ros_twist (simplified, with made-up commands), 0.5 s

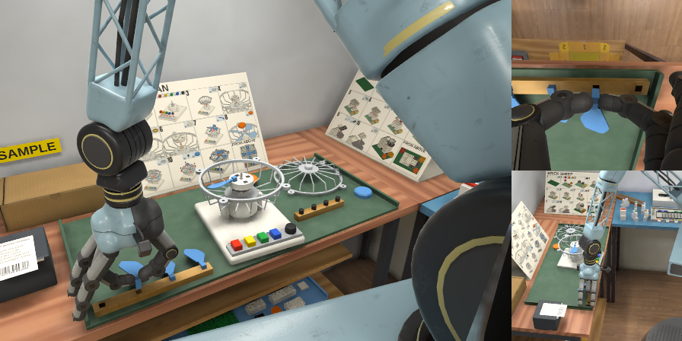R 539 260 48, 1 2 -100, -18 98 1, 5, tips 0 -17 157, 30 102 173, 0 12 159, -30 103 172. Camera -49 235 566, 84 -29 -46, -32 -95 1

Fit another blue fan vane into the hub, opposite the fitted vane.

twist: {linear: {x: 0.057, y: -0.082, z: 0.160}, angular: {x: 0.02, y: -0.02, z: -0.74}}
gripper: {position: 0.000}
thumb: {thumb_x: 0.000, thumb_y: 0.000, thumb_z: 0.000}
index: {index_x: 0.000, index_y: -0.004, index_z: 0.001}
middle: {middle_x: 0.000, middle_y: 0.000, middle_z: 0.000}
ring: {ring_x: 0.000, ring_y: 0.000, ring_z: 0.000}
